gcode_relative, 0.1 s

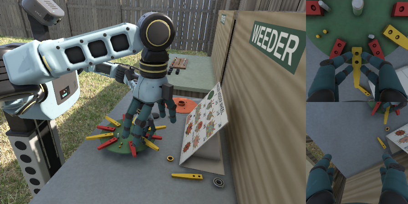R 524 -359 359, 0 0 -100, 64 77 0, 112, tips 19 -66 131, 19 66 131, -19 66 131, -19 -66 131. L 476 -82 94, 0 0 -100, 64 77 0, 17, tips 19 16 131, 19 -17 131, -19 -16 130, -19 16 130. Base. Camera 547 -733 619, -5 89 -46, 100 7 3

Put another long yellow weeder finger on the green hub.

T2 G91 G1 X0.0 Y0.8 Z-0.4 A0.0 B0.0 C0.0 S1.8
